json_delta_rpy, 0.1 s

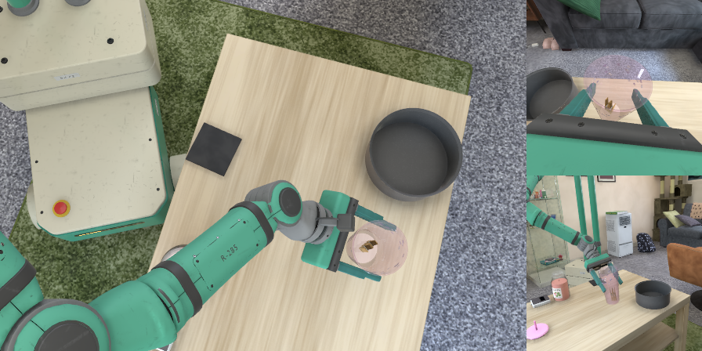R 360 612 621, 34 69 -64, 86 -51 -9, 86. Camera 404 383 1591, -23 4 -97, 20 98 0

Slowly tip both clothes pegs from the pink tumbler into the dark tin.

{"arm": {"position": {"x": -15.1, "y": 10.0, "z": 6.8}, "rotation": {"roll": 0.9, "pitch": 3.8, "yaw": -1.4}, "grip": 0.64}}
